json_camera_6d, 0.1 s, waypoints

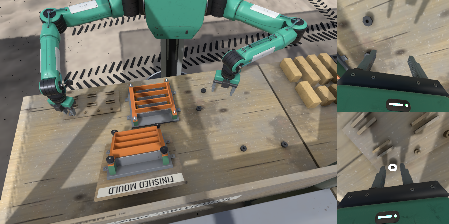R -514 4 1077, -1 54 84, 98 17 -10, 36. L 277 -107 1066, -2 54 84, 96 25 -14, 81. Base. Camera 953, 1 -54 -84
{"right": {"position": [-0.514, 0.004, 1.077], "rotation": [0.202, -0.825, 0.528, 0.979, 0.175, -0.101], "gripper": 0.036}, "left": {"position": [0.277, -0.107, 1.066], "rotation": [0.282, -0.804, 0.523, 0.959, 0.245, -0.140], "gripper": 0.081}, "base": [0.000, 0.000, 0.000]}

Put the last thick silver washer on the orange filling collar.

{"right": {"position": [-0.514, 0.008, 1.084], "rotation": [0.208, -0.823, 0.528, 0.978, 0.179, -0.106], "gripper": 0.036}, "left": {"position": [0.277, -0.106, 1.066], "rotation": [0.282, -0.804, 0.523, 0.959, 0.246, -0.140], "gripper": 0.081}, "base": [0.000, 0.000, 0.000]}
